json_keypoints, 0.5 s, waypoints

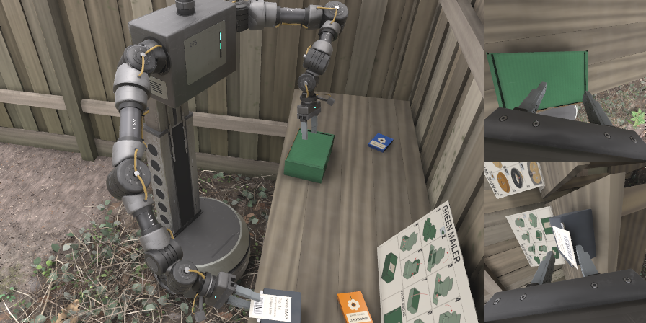R 691 -489 890, 80 46 -38, -33 -19 -93, 42. L 468 211 963, 26 -20 -95, 0 -98 21, 70. Base. Camera 1047 -1023 1948, -45 61 -65, 80 60 1
{"right": {"points": [594.1, -543.5, 935.9, 700.8, -482.9, 918.8, 680.4, -494.4, 861.8]}, "left": {"points": [437.5, 235.0, 1076.1, 468.1, 166.8, 972.0, 468.4, 254.9, 953.3]}, "base": [0.0, 0.0, 0.000]}

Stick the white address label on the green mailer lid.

{"right": {"points": [594.0, -543.1, 936.1, 694.0, -486.7, 899.7, 687.3, -490.5, 881.0]}, "left": {"points": [437.8, 234.5, 1076.2, 468.3, 166.2, 972.1, 468.6, 254.3, 953.3]}, "base": [-0.3, 0.0, 0.000]}
